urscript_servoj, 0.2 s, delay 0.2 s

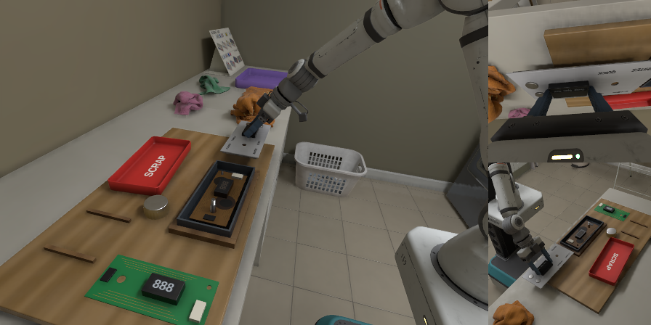R joints 36 28 103 49 27 -77, 612 -311 927, 59 0 -81, 0 100 0, 70. Torso joints 417. Camera 478 432 1258, 17 -84 -52, -97 -24 7
servoj([0.6362, 0.4839, 1.8043, 0.8573, 0.4759, -1.3394])
rq_move(92)
set_torso([0.417])

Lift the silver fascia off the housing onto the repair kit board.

servoj([0.6359, 0.4935, 1.8090, 0.8785, 0.4665, -1.3626])
rq_move(105)
